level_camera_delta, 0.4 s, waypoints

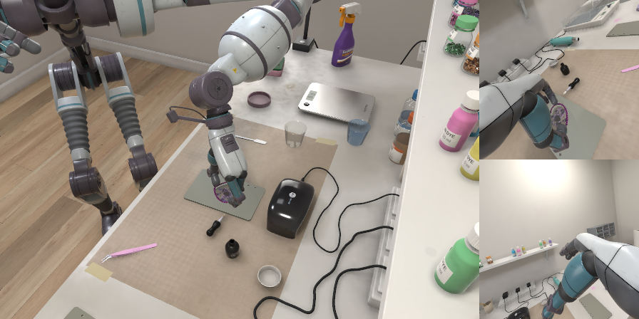R -334 260 513, 82 58 -1, 27 -38 -88, 119, tips 21 -14 152, 30 130 154, 6 130 155. L -39 684 593, -9 100 -3, -57 -3 82, 33, tips 23 -21 139, 24 -94 139, 9 -55 81. Camera 700, 0 69 72, 100 0 0

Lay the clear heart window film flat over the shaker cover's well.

R500500500500500500500 L500505500500500500485t500497500i500503499m500500500
